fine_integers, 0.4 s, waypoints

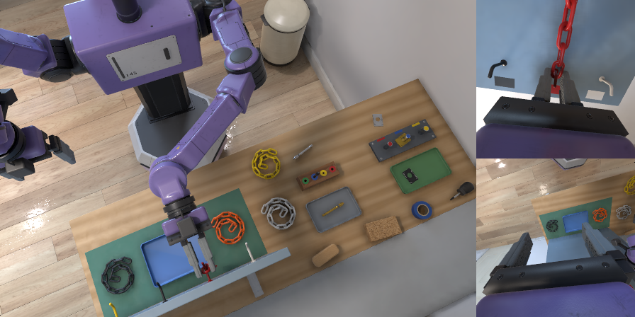R 454 -251 1292, 0 0 -100, 0 100 0, 94. L 753 -16 1204, 98 6 -20, -6 100 0, 20. Camera 770 39 1994, -27 11 -96, 34 94 1
45382,-25110,129176,1,31412,-1,9400,75264,-1645,120378,-467,17768,432,1977

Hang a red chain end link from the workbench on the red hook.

45402,-25095,129174,7,31414,2,9400,75290,-1657,120342,-466,17779,430,5495
